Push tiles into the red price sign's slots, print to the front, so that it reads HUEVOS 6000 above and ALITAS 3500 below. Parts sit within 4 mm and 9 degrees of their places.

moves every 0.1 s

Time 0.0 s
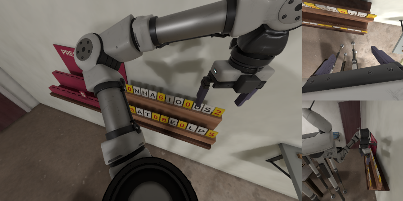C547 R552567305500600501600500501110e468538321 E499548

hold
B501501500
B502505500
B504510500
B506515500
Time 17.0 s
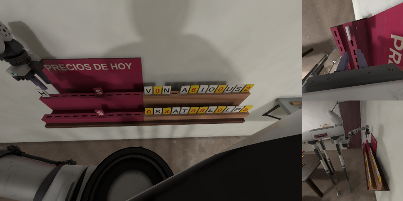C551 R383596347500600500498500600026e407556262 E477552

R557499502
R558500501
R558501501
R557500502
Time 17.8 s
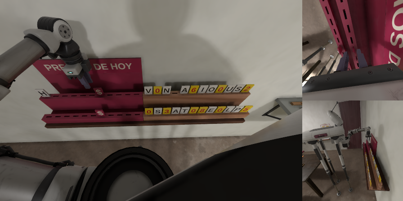C551 R429596347500600500498500600026e408552260 E477552

R557501502
R557501502
R557500502
R557500502499500500500
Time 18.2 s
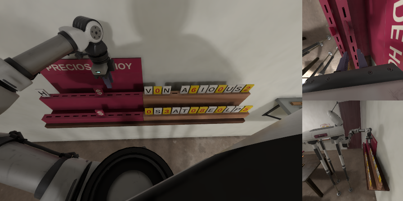C551 R457597348500600500498500600026e411549268 E477552

R557500502
R557500502
R557500502
R556500502e516502537
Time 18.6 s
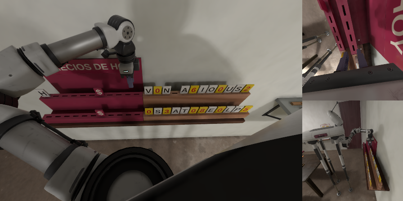C551 R482597349499600500498500600026e417544282 E477552

R556500502e518508541
R557500502e523502540
R557500502
R557500501e531496537
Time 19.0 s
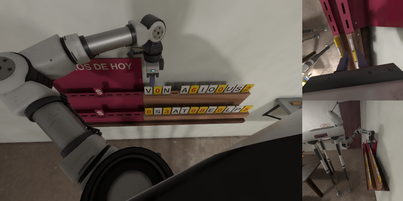C551 R506597349500600500498500600026e428545299 E477552

R556500502e533508541
R556500502e537508540
R557501502
R557500502
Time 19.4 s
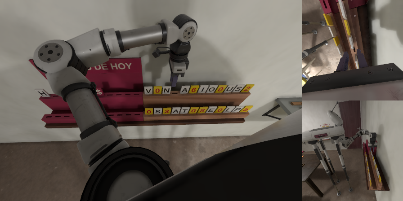C551 R531597349500600500498500600026e444546315 E477552

R556500502
R556500502
R557500502
R557500502
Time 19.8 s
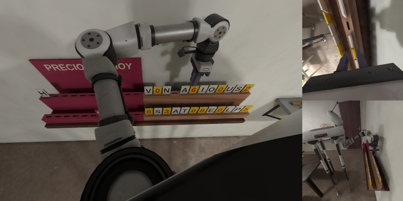C551 R556597350500600500498500600026e465544326 E477552

R557500502
R556501502
R557501502
R557500502
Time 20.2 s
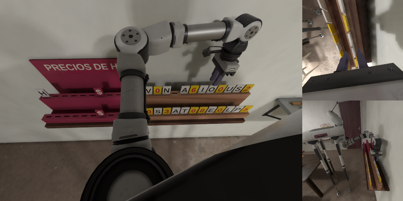C551 R580597350500600500498500600026e489544331 E477552

R555501502500500500500
R550506502
R542513502
R528521502
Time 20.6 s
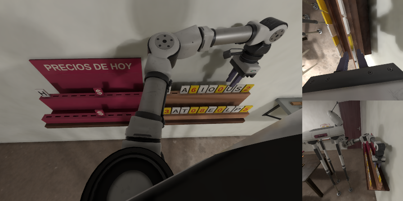C551 R600600351500600500498500600026e511548331 E477552

R515525502
R505523501
R501517500
R500509500
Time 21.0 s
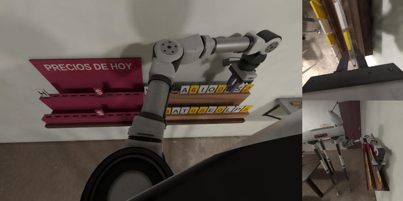C551 R603609351500600500498500600026e514552332 E477552

hold
hold
R500500500500500500474
hold
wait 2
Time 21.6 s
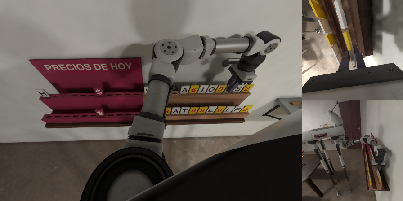C551 R603609351500600500498500600012e514553332 E477552

hold
hold
hold
R500495500
R500487500
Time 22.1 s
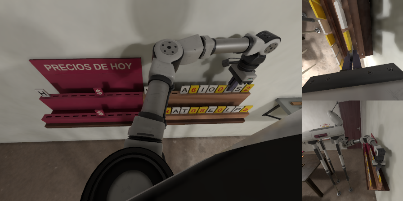C551 R603609351500600500498500600005e514552332 E477552

R500477500
R500467500
R498461500
R495461500
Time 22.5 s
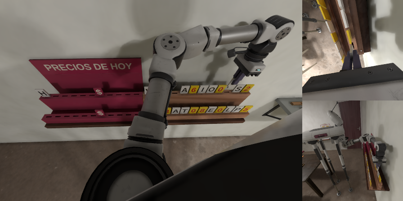C551 R603596351500600500498500600005e515547330 E477552

R485470500
R473481499
R460491499
R451496499
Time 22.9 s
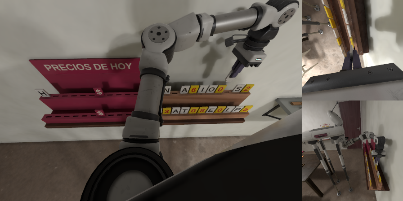C551 R592586351500600501498499600005e504541329 E477552

R446499498
R444500498
R444500498
R445500498
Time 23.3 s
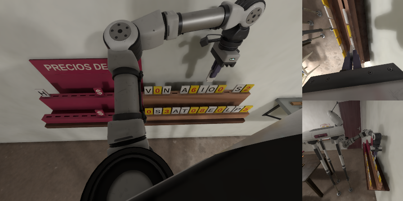C551 R568586350500600500498500600005e481540328 E477552

R445500498
R444500498
R444500498
R445500498
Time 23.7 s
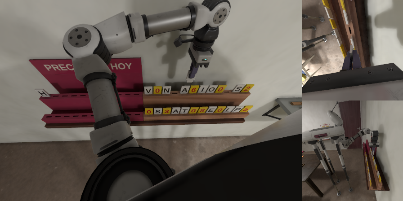C551 R544586350500600500498500600005e459540322 E477552

R445501498
R445500498500500500500
R445500498
R445500498
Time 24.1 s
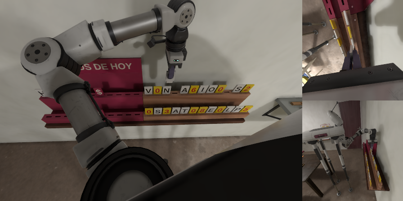C551 R521586349501600500498500600005e439544311 E477552

R445500499
R445500499
R445500498
R445500498
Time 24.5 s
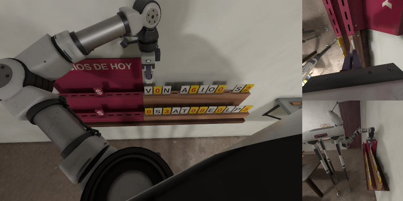C551 R500586349501600500498500600005e424548297 E477552

R445500498e476508466
R445500498e480496460
R445500498e483495461
R446500498e485503467
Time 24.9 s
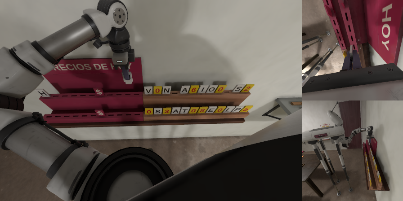C551 R473586348500600500498500600005e415549281 E477552

R446500499e488499466
R445500499e492493467
R445499498e493498472
R445500498501500500500e493506478
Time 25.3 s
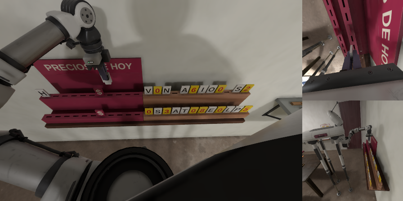C551 R449586348500600500498500600005e411549268 E477552

R445500499
R445500499e496503484
R446500498e500491485
R445500498e501491488
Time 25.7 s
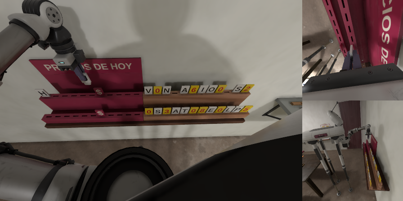C551 R425586347501600500498500600005e409550260 E477552

R445500498
R445501499
R445502499
R446505499
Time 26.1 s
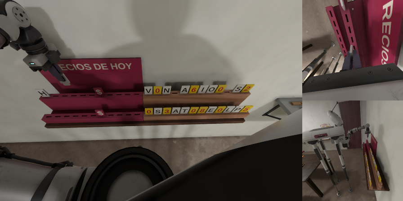C551 R401586347501600500498500600005e409551259 E477552

R448512499
R452520499
R463526500
R477531500
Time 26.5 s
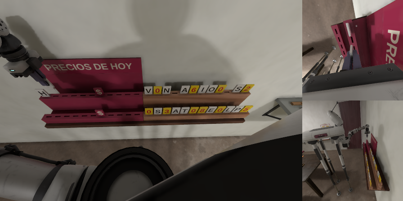C551 R381594346501600500498500600005e408555262 E477552

R489528501
R496522501
R500513500
hold
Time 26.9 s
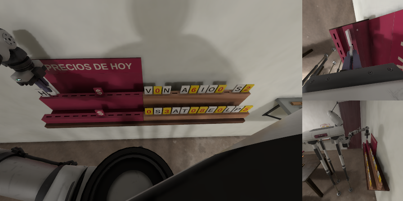C551 R378604346500600500498500600005e407560261 E477552

hold
hold
R500501501
R500503501
R500507501
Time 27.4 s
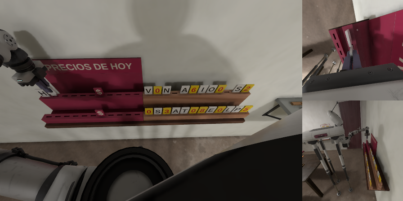C551 R378604346500600500498500600005e406561261 E477552

R500509500
R500510500
R500511500
R500513500
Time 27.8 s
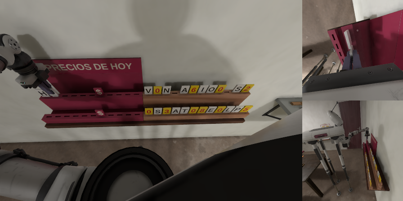C551 R378608346500600500498500600005e406562261 E477552

R500513500
R500509500
R500508500
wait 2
R499501501500500500500
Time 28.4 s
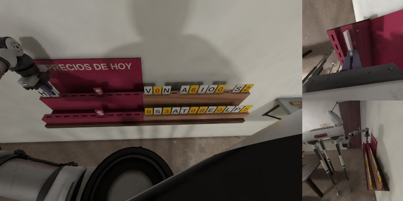C551 R378609347499600500498500600005e406563261 E477552

hold
hold
hold
R500500500500500500500
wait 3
R500500500500500500511
hold
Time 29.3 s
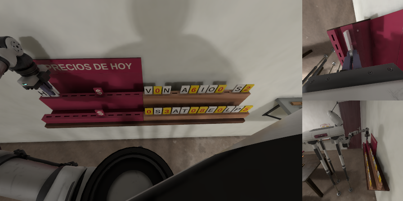C551 R378609346499600500498500600005e406563261 E477552

hold
hold
R500498500500500500510
R500491500500500499500
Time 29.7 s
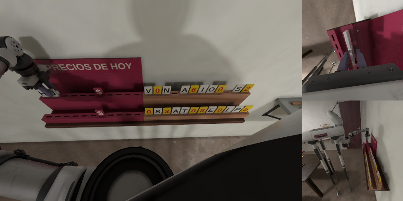C551 R378609346499600500498500600026e406563261 E477552

R502483500
R509476500
R518474499
R531481498
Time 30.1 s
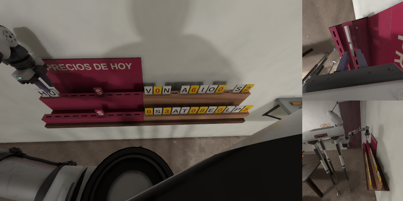C551 R382600346500600500498500600026e407558261 E477552

R543490497
R550497496
R553501496
R555503496
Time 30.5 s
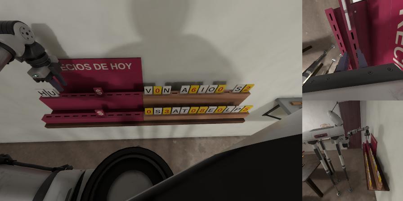C551 R402598345500600500498500600026e407556255 E477552

R555503496
R555503496
R555502497
R555502497
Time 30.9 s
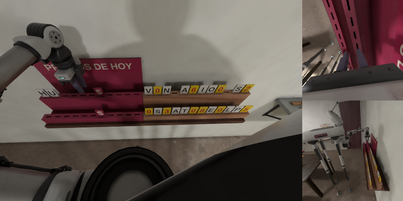C551 R423599343500600500498500600026e407554255 E477552

R555503497
R555503496
R555502496
R554502496
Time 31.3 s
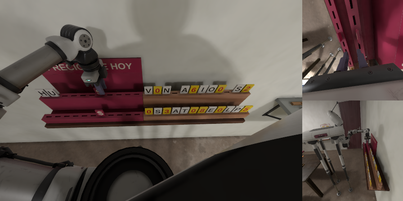C551 R449600341500600500498500600026e408552260 E477552

R554502497
R554502497
R554503496
R555503496
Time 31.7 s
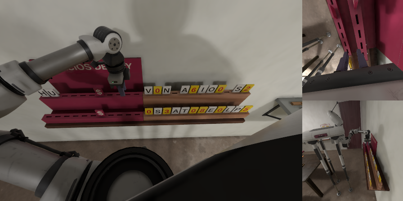C551 R473601339500600500498500600026e412548271 E477552

R554502496499500500500
R554502497e517499541
R554502497e517508544
R554503496e523503543
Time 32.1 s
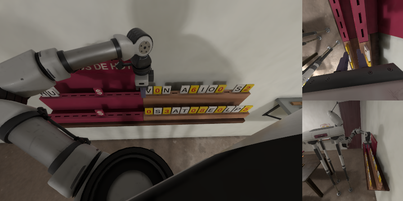C551 R496602337500600500498500600026e420547288 E477552

R554502496e528496541
R554502496e531506545
R554502497e534507544
R554503497e539499539
